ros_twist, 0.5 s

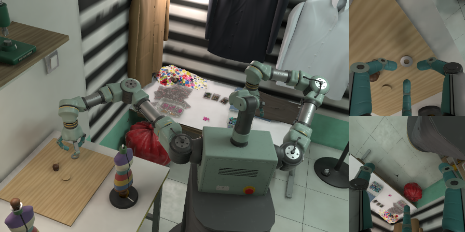R 380 -95 170, 0 0 -100, 0 100 0, 142, tips 0 -82 147, 71 41 147, -71 41 147. L 157 689 49, 0 0 -100, 87 -50 0, 46, tips 0 31 133, 26 -15 133, -27 -16 133. Base. Camera -988 294 1191, 79 -3 -62, 3 -100 8

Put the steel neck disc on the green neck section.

right_twist: {linear: {x: 0.000, y: 0.000, z: 0.000}, angular: {x: 0.00, y: 0.00, z: 0.00}}
right_gripper: {position: 0.142}
right_thumb: {thumb_x: 0.000, thumb_y: 0.000, thumb_z: 0.000}
right_index: {index_x: 0.000, index_y: 0.000, index_z: 0.000}
right_middle: {middle_x: 0.000, middle_y: 0.000, middle_z: 0.000}
left_twist: {linear: {x: 0.001, y: 0.001, z: -0.060}, angular: {x: 0.00, y: 0.00, z: 0.00}}
left_gripper: {position: 0.024}
left_thumb: {thumb_x: 0.000, thumb_y: -0.022, thumb_z: -0.001}
left_index: {index_x: -0.023, index_y: 0.012, index_z: 0.000}
left_middle: {middle_x: 0.020, middle_y: 0.013, middle_z: -0.001}
cmd_vel: {linear: {x: 0.000, y: 0.000}, angular: {z: 0.000}}
